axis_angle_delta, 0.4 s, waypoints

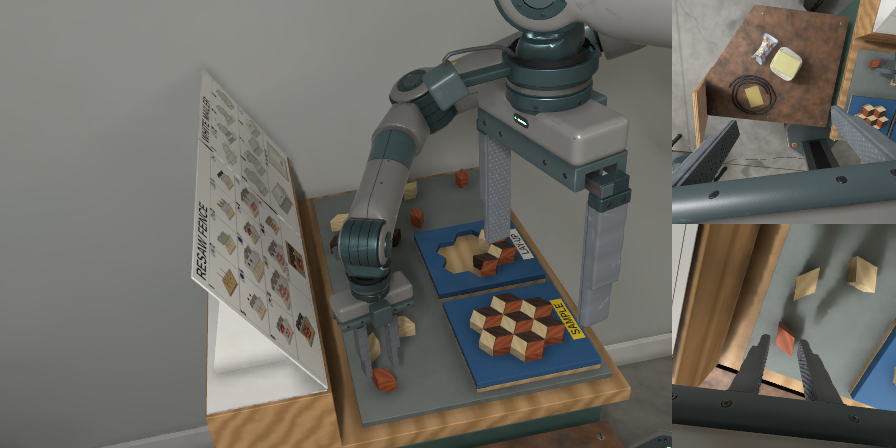R 660 -210 69, 0 0 -100, -100 2 0, 39. L 646 199 549, 0 0 -100, 0 -100 0, 128. Base. Camera 965 610 955, -26 -79 -56, -91 39 -13

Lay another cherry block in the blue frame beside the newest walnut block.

right position: -0.2 0.0 -2.0; rotation: -0.02 0.44 -0.90 0.5
left position: 0.0 0.0 0.0
base: 0.0 0.0 0.0
